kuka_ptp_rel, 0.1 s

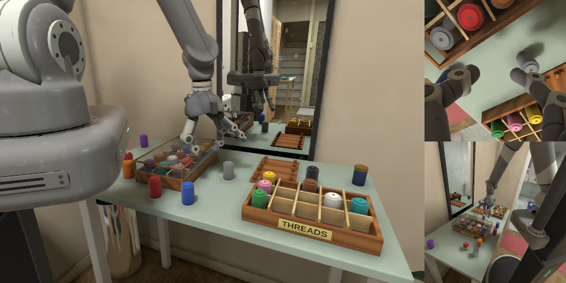R joints -72 28 -32 130 21 31 -9, 368 279 119, 5 1 -100, 95 31 5, 42, tips 0 -34 176, 30 125 157, 0 31 178, -30 125 157. Torso joints 786. Base. Camera 222 -392 375, 23 92 -32, 97 -24 -1

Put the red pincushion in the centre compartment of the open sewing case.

PTP_REL {A1 -2.81, A2 -0.19, A3 0.38, A4 0.28, A5 -0.32, A6 0.06, A7 2.50}
